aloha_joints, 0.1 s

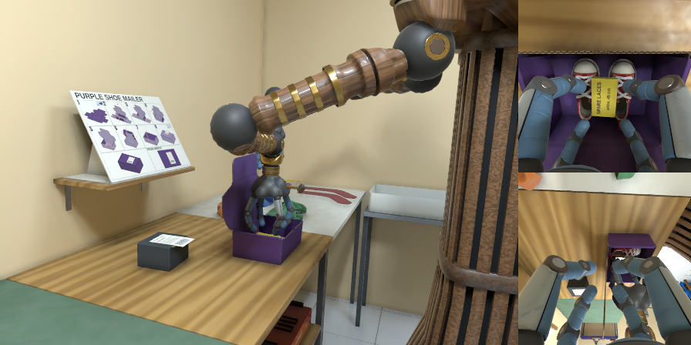R joints 59 88 -99 112 100 -66 -88, 625 -195 270, -2 37 -93, -73 63 27, 46, tips 0 -33 179, 33 0 179, 0 32 179, -32 0 179. L joints 28 68 -106 110 63 -83 43, 525 -10 84, 0 0 -100, -72 70 0, 87, tips 0 53 179, 53 0 179, 0 -54 179, -53 0 179. Torso joints 398. Base. Camera 80 1184 471, 37 -91 -16, -92 -38 3
[0.483, 1.184, -1.857, 1.918, 1.103, -1.456, 0.751, 0.45, 0.000, 0.053, 0.179, 0.053, 0.000, 0.179, 0.000, -0.054, 0.179, -0.053, 0.000, 0.179, 1.028, 1.535, -1.726, 1.950, 1.737, -1.147, -1.536, 0.23, 0.000, -0.033, 0.179, 0.033, 0.000, 0.179, 0.000, 0.032, 0.179, -0.032, 0.000, 0.179, 0.398, 0.000, 0.000, 0.000]

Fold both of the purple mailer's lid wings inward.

[0.498, 1.237, -1.831, 1.995, 1.155, -1.487, 0.738, 0.34, 0.000, 0.041, 0.179, 0.041, 0.000, 0.179, 0.000, -0.042, 0.179, -0.042, 0.000, 0.179, 1.028, 1.537, -1.724, 1.952, 1.738, -1.148, -1.535, 0.23, 0.000, -0.033, 0.179, 0.033, 0.000, 0.179, 0.000, 0.033, 0.179, -0.033, 0.000, 0.179, 0.397, 0.000, 0.000, 0.000]
